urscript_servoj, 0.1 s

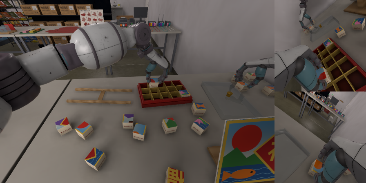R joints -14 75 62 93 82 -63 -2, 582 -796 56, 1 0 -100, 99 -16 0, 51, tips 21 22 153, 30 94 155, 6 94 154. L joints 126 4 -84 76 100 -65 -34, 736 -295 80, 12 7 -99, 21 97 9, 40, tips 22 -27 153, 30 -86 155, 6 -87 154. Torso joints 253. Base. Camera 266 -28 431, 73 -25 -63, -33 -94 0
servoj([-0.2365, 1.3048, 1.0767, 1.6187, 1.4318, -1.0945, -0.0308]) # right
rq_move(145) # right
set_thumb([0.021, 0.022, 0.153]) # right
set_index([0.030, 0.094, 0.155]) # right
set_middle([0.006, 0.094, 0.154]) # right
servoj([2.2064, 0.0616, -1.4706, 1.3223, 1.7390, -1.1410, -0.5958]) # left
rq_move(170) # left
set_thumb([0.022, -0.027, 0.153]) # left
set_index([0.030, -0.086, 0.155]) # left
set_middle([0.006, -0.087, 0.154]) # left
set_torso([0.253])
set_base([0.000, 0.000, 0.0000])

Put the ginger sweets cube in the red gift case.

servoj([-0.2374, 1.3025, 1.0696, 1.6204, 1.4300, -1.0862, -0.0301]) # right
servoj([2.1754, 0.0659, -1.4442, 1.2918, 1.7780, -1.1466, -0.6320]) # left
rq_move(202) # left
set_thumb([0.022, -0.037, 0.152]) # left
set_index([0.030, -0.078, 0.154]) # left
set_middle([0.006, -0.084, 0.154]) # left
set_base([0.000, 0.000, 0.0001])
